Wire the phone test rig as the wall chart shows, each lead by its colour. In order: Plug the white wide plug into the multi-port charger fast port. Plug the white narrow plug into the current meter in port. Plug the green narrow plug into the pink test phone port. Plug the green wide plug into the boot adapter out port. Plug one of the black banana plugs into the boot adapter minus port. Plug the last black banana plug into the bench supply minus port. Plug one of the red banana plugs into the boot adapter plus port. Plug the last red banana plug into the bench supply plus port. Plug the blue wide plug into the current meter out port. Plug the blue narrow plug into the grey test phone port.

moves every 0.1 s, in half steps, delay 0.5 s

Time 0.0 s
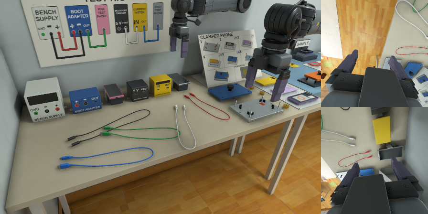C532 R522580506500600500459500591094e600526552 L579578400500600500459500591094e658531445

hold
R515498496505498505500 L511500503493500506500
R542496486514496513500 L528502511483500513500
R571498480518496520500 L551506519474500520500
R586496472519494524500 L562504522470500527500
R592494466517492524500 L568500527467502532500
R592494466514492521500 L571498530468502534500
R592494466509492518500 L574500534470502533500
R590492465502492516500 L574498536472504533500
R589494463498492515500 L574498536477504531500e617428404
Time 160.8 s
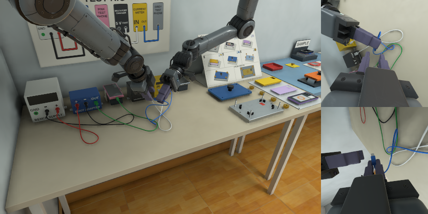C532 R499609440454555430526584548011e597550520 L489599440526584547483552416029e451500346

R577510576532526473500e556474524 L481506514478452487500
R577510576532524473500 L481506515480452489500
R574510579534526474500 L482506519481452491500
R572510580533526476500 L482508517481450491500
R571512578533526476500e533474516 L484508517481450491500
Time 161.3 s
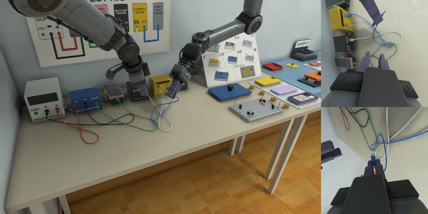C532 R517611458459580456554560558011e611544527 L483597442519591538532531410029e448501350

R567512579533524478500e520474521 L484508517481450493500
R562514581534524480500e510474530 L482508519482450495500
R558518582533524483500e496476538 L482508519484450494500
R551520581529522484500e481478545 L484508519484448496500
R536524571523516487500e480484532 L485508514487454497500
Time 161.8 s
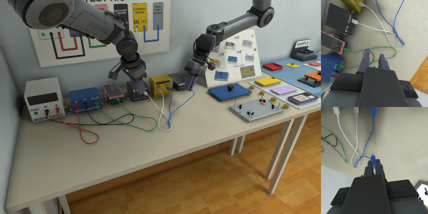C532 R538613480473596492579526555011e623537532 L478599447512595528572511432029e446508358

R515524554515510494500 L487506514491464498500
R505518528507506496500 L493506506494476500500
R501508512
hold
hold
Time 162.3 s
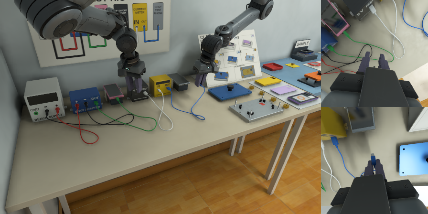C532 R550618501488597520590502544011e622530542 L474601452506598519594501467029e445515370

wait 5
R479506493
R458514489
R446522494
R452528505
R467522515
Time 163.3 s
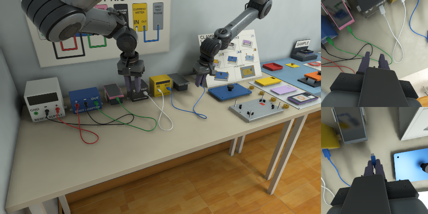C532 R551620504490597524591500541011e622530541 L473602452504598517597500477029e445517372

R481510520
R490502517
R494500514 L500500500
R495500512
R494500510
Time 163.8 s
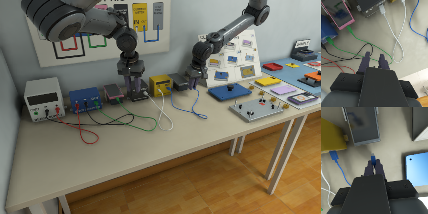C532 R540626504490597524591499541011e617539533 L473602452504598517597500477029e445517372

R496500509
R494500510
R495498514
R494498516
hold
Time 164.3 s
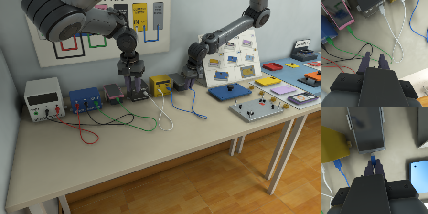C532 R537627508490597524591499541011e618539532 L473602452504598517597500477029e445517372

hold
R491498519
R489498522
R488496524
R487496527
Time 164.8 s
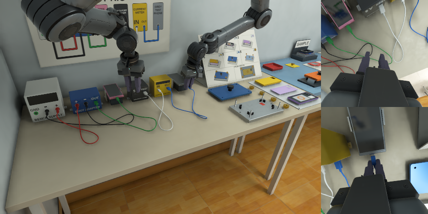C532 R537626508490597522591500542011e619540530 L473602452504598517597500477029e445517372

R487496527
R491496519
R493498512
R497500503
R501500498
